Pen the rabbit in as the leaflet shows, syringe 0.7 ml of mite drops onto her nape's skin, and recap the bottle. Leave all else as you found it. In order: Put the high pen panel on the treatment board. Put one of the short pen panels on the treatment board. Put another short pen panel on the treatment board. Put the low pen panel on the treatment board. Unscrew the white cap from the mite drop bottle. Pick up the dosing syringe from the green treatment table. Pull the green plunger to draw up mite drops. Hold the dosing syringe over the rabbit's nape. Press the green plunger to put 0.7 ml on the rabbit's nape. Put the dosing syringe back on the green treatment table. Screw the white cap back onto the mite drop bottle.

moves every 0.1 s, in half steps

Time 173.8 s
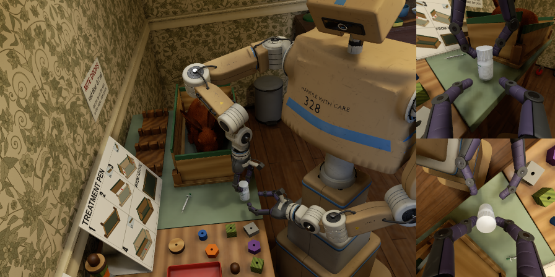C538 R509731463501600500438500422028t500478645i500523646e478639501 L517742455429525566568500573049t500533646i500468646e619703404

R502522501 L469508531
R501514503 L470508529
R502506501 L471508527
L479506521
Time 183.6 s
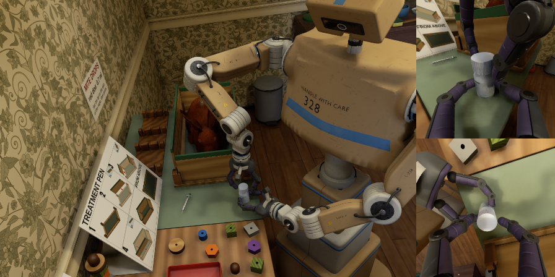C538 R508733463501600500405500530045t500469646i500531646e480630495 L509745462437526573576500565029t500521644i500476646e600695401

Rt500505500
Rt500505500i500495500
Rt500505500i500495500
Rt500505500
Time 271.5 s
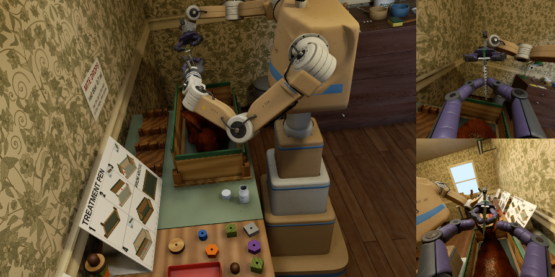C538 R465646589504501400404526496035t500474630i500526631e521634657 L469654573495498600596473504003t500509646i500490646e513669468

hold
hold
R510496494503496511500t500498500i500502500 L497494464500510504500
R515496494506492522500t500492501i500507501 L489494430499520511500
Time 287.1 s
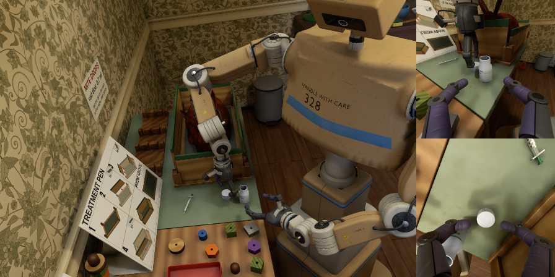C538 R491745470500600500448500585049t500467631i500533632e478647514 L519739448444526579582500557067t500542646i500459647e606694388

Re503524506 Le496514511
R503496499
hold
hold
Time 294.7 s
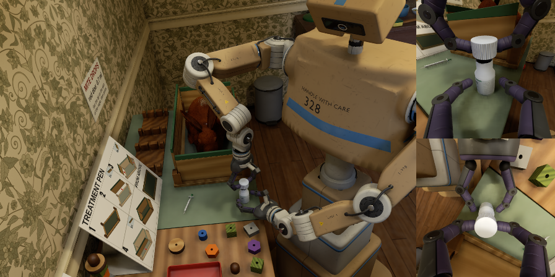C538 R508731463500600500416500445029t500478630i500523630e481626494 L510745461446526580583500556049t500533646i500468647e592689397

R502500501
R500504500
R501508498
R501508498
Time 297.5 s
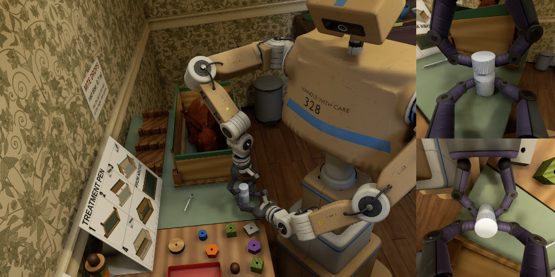C538 R508737463500600500411500455029t500478630i500523630e482628491 L509745461446526580583500556029t500521645i500476646e591690398

R503498502500612500500 L503496499500496500500t500458472i500558454
R503498502502616501500 L503496499500494500500t500459473
R503498502502616501500 L503496499500492500500
R506498501500614500500 L504496497500490500500t500459474
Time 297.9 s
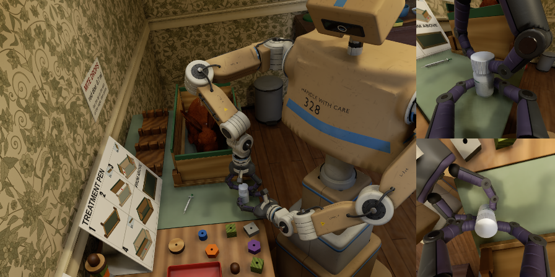C538 R508737463500600500405500532029t500478630i500523630e481633494 L509745462444527578581500558029t500520645i500475646e594692397

R506498501499618502500 L503498499502488501500
R506498501502616501500 L503496499502486501500
R504498500500616500500 L503496499500484500500
R504498500500616500500 L503496499500484500500
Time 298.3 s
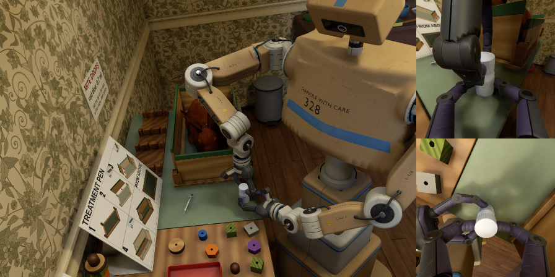C538 R508737463500600500459500591029t500478630i500523630e480637496 L510745462437526573576500565029t500520645i500475646e600696398

R504498500500614500500 L501498498499482502500
R504500500500616500500e500514504 L501498498499482502500
R506500501500616500500 L503496499500482500500
R506498501500618500500e501502498 L503496499502482501500
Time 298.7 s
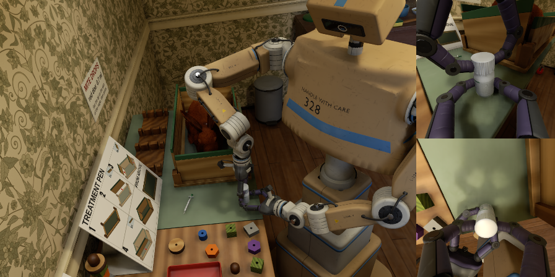C538 R508737462500600500537500593029t500478630i500523630e480640497 L510745462429527565568500573028t500520645i500475646e607699400

R504498500500616500500 L503496499502482501500
R504498500500616500500 L500496500502482501500
R503500502501616498500 L502496501500484500500
R503498502501616498500 L500496500500486500500
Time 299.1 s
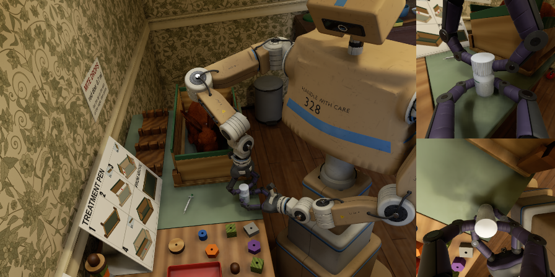C538 R508738462500600500593500536029t500478630i500523630e480642498 L510745462422526557559500581028t500520645i500475646e612701404

R503498502500614500500e500510504 L500496500500488500500
R504498500500614500500 L501496498500488500500
R504498500500614500500e499502502 L501496498502490501500
R503498502500616500500 L501496498502492501500
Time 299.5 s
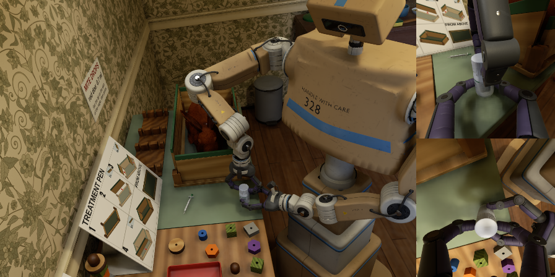C538 R508738462500600500590500456029t500478630i500523630e480644499 L510745462418526551553500585028t500520645i500475646e616703407

R503498502500614500500i500461470e499492497 L500496500500494500500
R503500502500616500500 L500496500500496500500
R503498502500618500500
R503498502500610500500e499500502 L501496498
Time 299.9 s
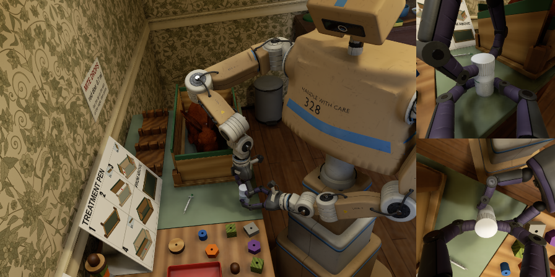C538 R508738462500600500529500404029t500478630i500523630e480644499 L510745462417526549551500586028t500520645i500475646e616703408

R503500502500582500500e501490494
R503500502500554500500
R503502502500538500500
R503502504500534500500
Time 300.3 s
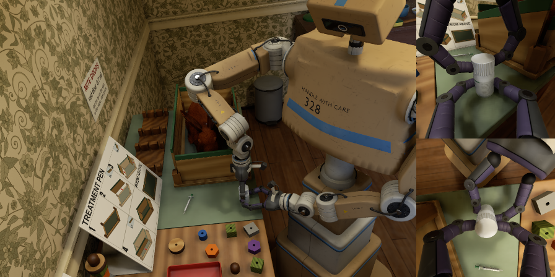C538 R508738462500600500484500401029t500478630i500523630e480644499 L510745462417526549551500586028t500520645i500475646e616703408

R503502502500534500500
R503504502500534500500
R503504502500534500500e501502498
R503504502502532501500
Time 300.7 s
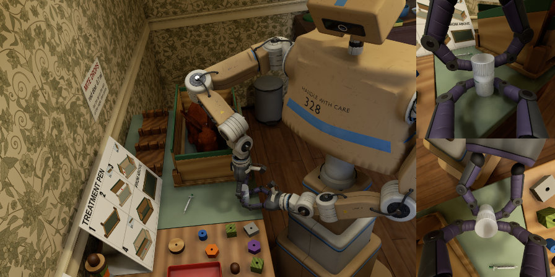C538 R508738463500600500461500408029t500478629i500524630e480644500 L510745462417526550551500586028t500520645i500475646e616703408

R503504502502526501500
R503504502500520500500 Lt500460475i500559452
R503504504500516500500
R503504504500514500500
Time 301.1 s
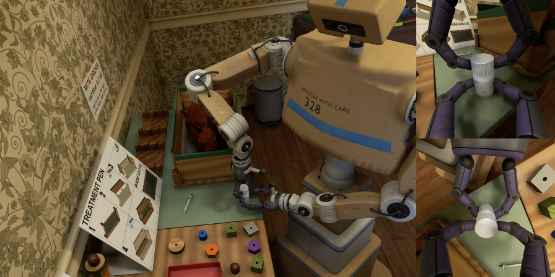C538 R508738462500600500449500414029t500478629i500524630e480644500 L510745462418526550552500585028t500519644i500474647e616703408

R503504504502512501500
R504504505502512501500 Lt500461476i500559452
R504504505500514500500
R503504504500514500500
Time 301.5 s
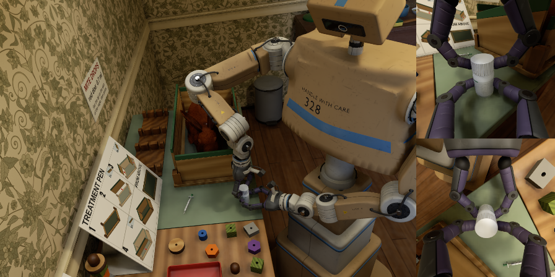C538 R508738462500600500443500418029t500478629i500524630e480645500 L510745462418526550552500585028t500519644i500474647e616703408

R503504504500514500500
R502498501500496500500 L502498501500500500500
hold
R503498499
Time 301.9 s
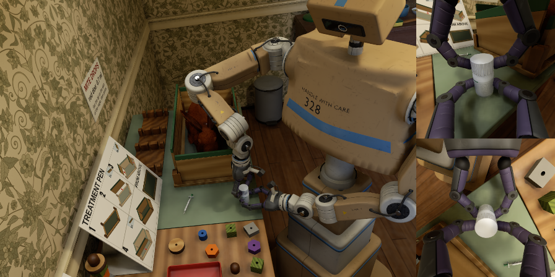C538 R508738463500600500443500418029t500478629i500523630e480645500 L510745462418526551553500585028t500519644i500474647e615703407

hold
hold
L503498499t500477490i500541480
L503500499t500498499i500505499
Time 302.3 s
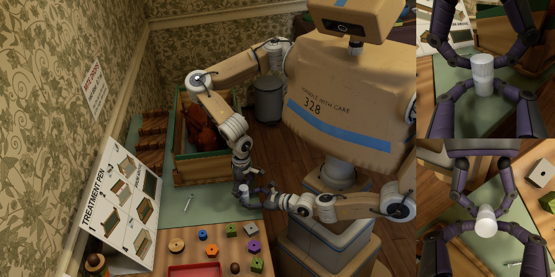C538 R508738463500600500443500418029t500478630i500523631e480645500 L510745462418526551553500585029t500519644i500474647e615703407

Lt500502500i500498500
Lt500503500i500497500
L502500501t500510501i500492500
L503498499t500521501i500484499
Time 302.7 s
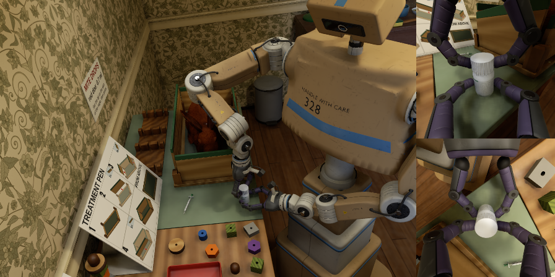C538 R508738463500600500442500418029t500478630i500523630e480645500 L510746462418527550552500585038t500524645i500470647e615703408

L516492493t500519501i500488499
R503496499 L530484483t500510500i500493499
R502482501 L553476470
R503468504e497470498 L569468458t500500501
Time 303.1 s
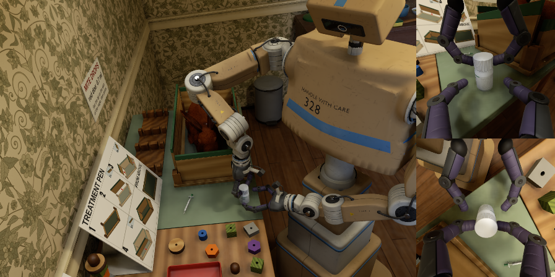C538 R508737463500600500442500418029t500478630i500523631e479644500 L515743458418527550552500585067t500542645i500459646e622704404

R503470520500506500500e493464508 L572448457
R501480539502512501500e489472524 L565428461
R498490554502516501500 L556408469
R498498554500516500500 L547400473
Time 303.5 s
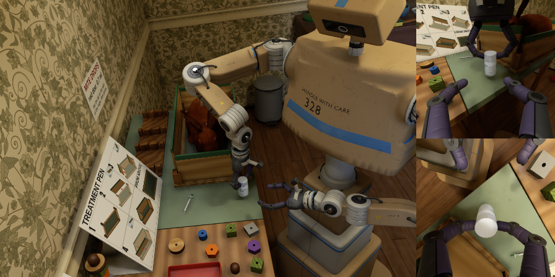C538 R508733469500600500437500422029t500478630i500523631e477639505 L529730450418527550552500585067t500542646i500459646e638704394

R498510540 L539404478e534482459
R501522523500506500500 L530420483
R501522507 L517452489
R502516501
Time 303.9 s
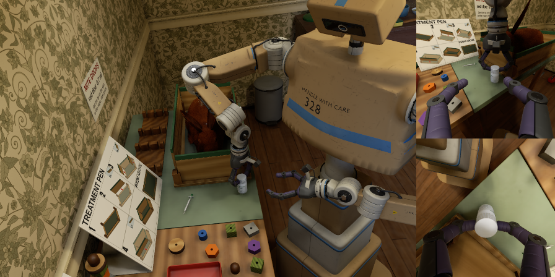C538 R507737475500600500433500426029t500478630i500523631e477642510 L535715447418527550552500585067t500542646i500459646e644701388

R503506499
hold
R502498501
hold
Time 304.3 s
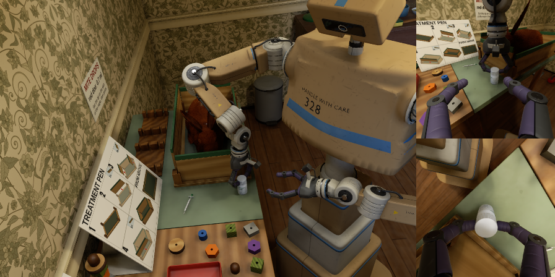C538 R507738475500600500433500426029t500478630i500523631e477643510 L535715447418527550552500585067t500542646i500459646e644701388

hold
hold
hold
hold
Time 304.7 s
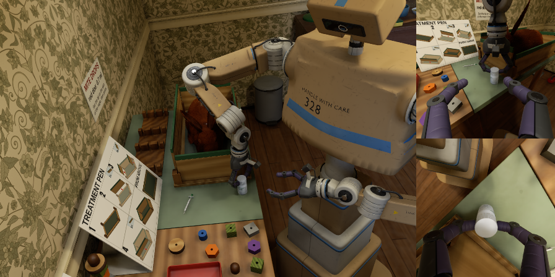C538 R507738475500600500433500426029t500478630i500523631e477643510 L535715447418526550552500585067t500542646i500459646e644701388

hold
L502498501
hold
Rt500525483i500461469
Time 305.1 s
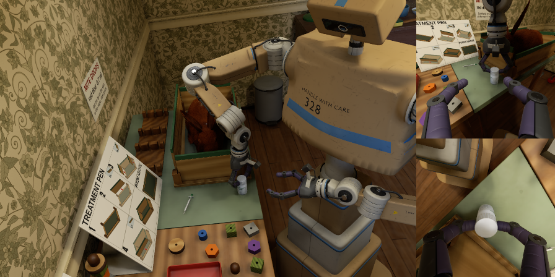C538 R507738475500600500433500426029t500478630i500523631e477643510 L535715447418526550552500585067t500542646i500459646e644701388

hold
Rt500520488i500468478
Rt500507497i500487495
R502500501t500499500i500500501
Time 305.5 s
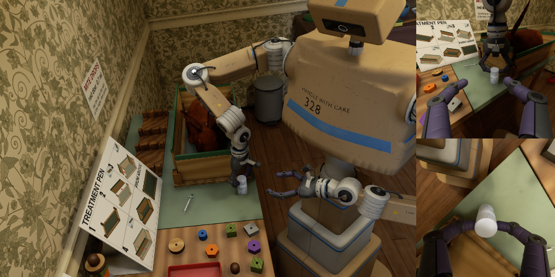C538 R507738475500600500433500426029t500477630i500523631e477643510 L535715447418526550552500585067t500542646i500459646e644701388

Rt500497500i500503501
Rt500495500i500505500
R503498502t500487503i500513505
R503494499t500488504i500513505
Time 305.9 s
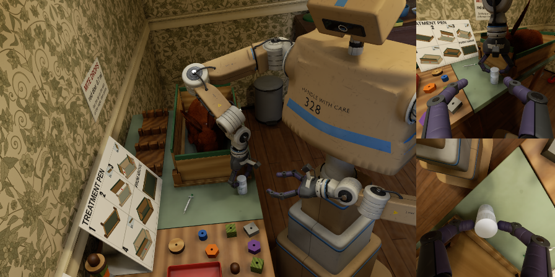C538 R507738475500600500433500426041t500471631i500529632e477643510 L535715447418526550552500585067t500542646i500459646e644701388

R503486499t500493503i500507502
R502476501i500501500
R502458501t500501501
R502440501500496500500
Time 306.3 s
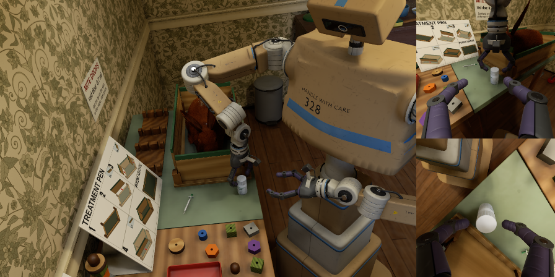C538 R507734475500600500433500426055t500464634i500536635e477640510 L535715447418526550552500585067t500542646i500459646e644701388

R503420499500484500500e496424495
R502408501502472501500e503410495
R502404501502466501500e506400501 Le497500498
R502404501503462499500e513402510
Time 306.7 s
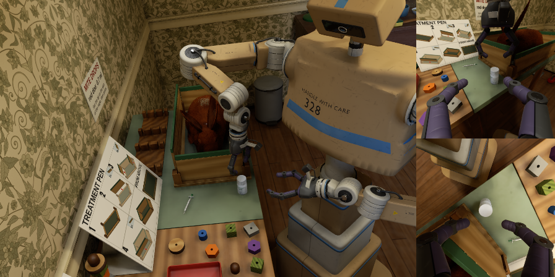C538 R507717475499600499445499416055t500464635i500536635e477623510 L535715447418527550552500585067t500542646i500459646e644702387

R503402499501460498500e514412519
R504406500503462499500e515428522 L502500501
R502416501503466499500e520434522
R502428501503470499500e525432521
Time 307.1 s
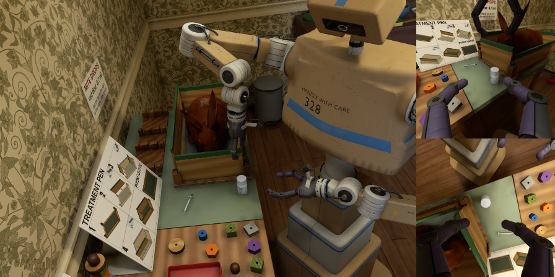C538 R507698475499600500469499405055t500464635i500536635e480607515 L535715447418526550552500585067t500542646i500459646e644701388

R503456499501482498500e517454514
R504482500
hold
R502498501500500500500
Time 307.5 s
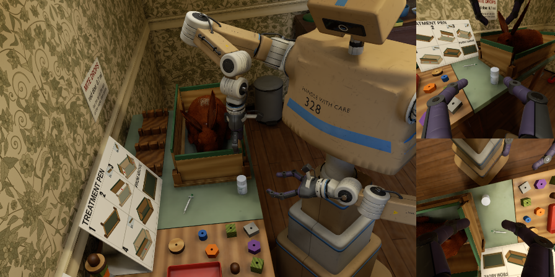C538 R507693475500600500477500403055t500464635i500536635e482601517 L535715447418526550552500585067t500542646i500459646e644701387

hold
hold
hold
hold
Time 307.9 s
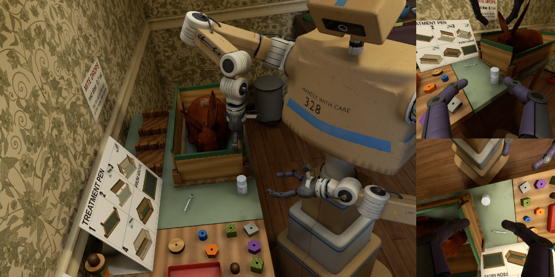C538 R507693475500600500477500403055t500464635i500536635e482601517 L535715447418526550552500585067t500542646i500459646e644701388

hold
hold
hold
hold
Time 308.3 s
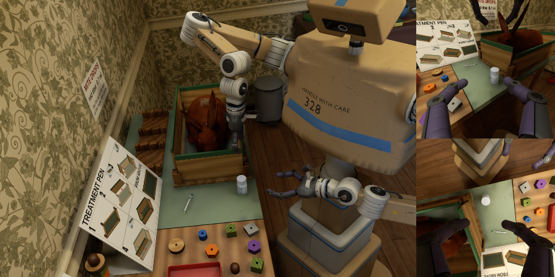C538 R507693475500600500477500403055t500464635i500536635e482601517 L535715447418526550552500585067t500542646i500459646e644701388

hold
hold
hold
hold
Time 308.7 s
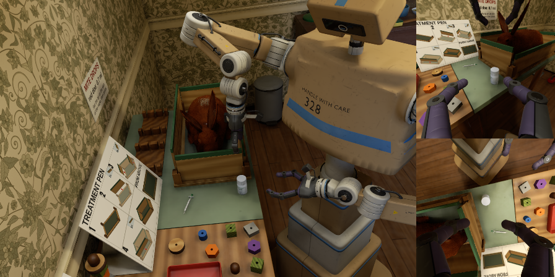C538 R507693475500600500477500403055t500464635i500536635e482601517 L535715447418526550552500585067t500542646i500459646e644701388

hold
hold
hold
hold
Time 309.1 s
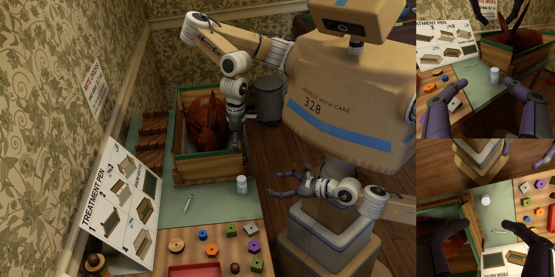C538 R507693475500600500477500403055t500464635i500536635e482601517 L535715447418526550552500585067t500542646i500459646e644701388

done
